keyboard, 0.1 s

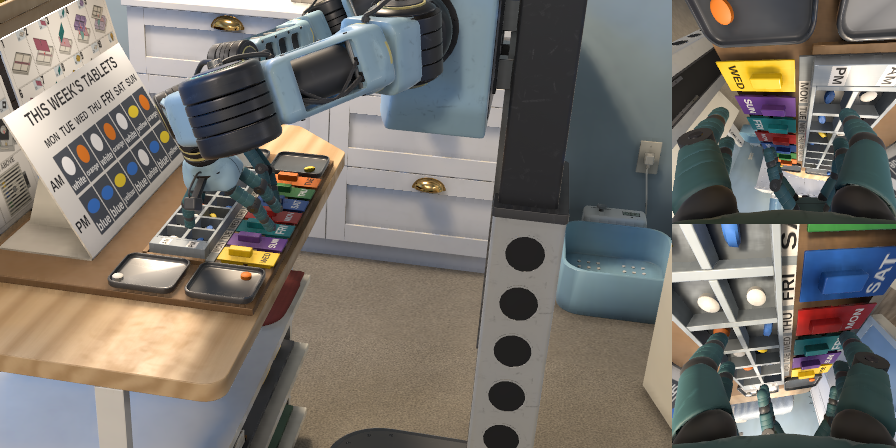R -144 660 1465, 3 89 -46, 97 -13 -20, 112, tips 18 -67 131, 19 66 131, -19 66 131, -19 -66 131. L -136 640 1358, 24 89 39, -95 13 29, 112, tips 19 66 131, 19 -65 131, -19 -66 131, -19 66 131. Base. Camera 1492, 2 43 90, 100 -3 0

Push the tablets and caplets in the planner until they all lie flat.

R> d1 r4 s1 L> d1 f6 s1
